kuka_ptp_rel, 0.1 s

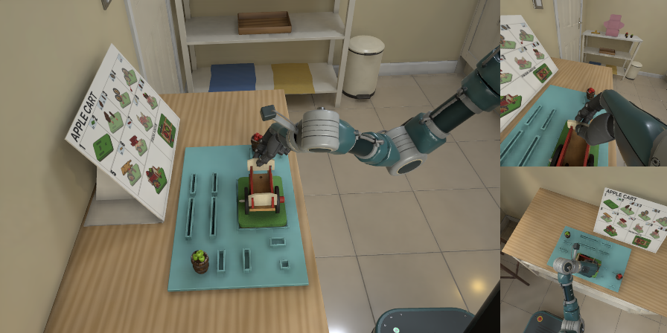R joints 30 9 -25 104 -29 -114 108, 585 -176 121, 52 -2 -85, -3 -100 0, 1, tips 15 36 124, 24 51 125, 6 52 125, -10 43 56, -22 42 51. Torso joints 749. Base. Camera 599 548 750, 1 -74 -67, -100 0 -2

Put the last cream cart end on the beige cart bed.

PTP_REL {A1 -0.24, A2 -0.03, A3 -0.02, A4 -0.17, A5 -0.05, A6 0.31, A7 0.23}
GRIP(0.0)
